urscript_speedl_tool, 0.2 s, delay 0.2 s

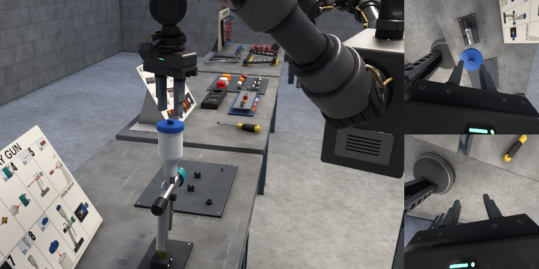R 343 378 1518, 0 100 0, -30 0 95, 52. L -62 276 874, 1 100 0, -77 0 63, 36. Base. Camera 624, 1 36 93, 100 -2 0

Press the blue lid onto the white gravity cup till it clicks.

speedl(in_tool([0.000, 0.000, 0.000, 0.00, 0.00, 0.00]), a=5) # right
rq_move(134) # right
speedl(in_tool([-0.142, -0.054, -0.045, -0.32, 0.31, 0.00]), a=5) # left
rq_move(171) # left
set_base([0.000, 0.000, 0.00])
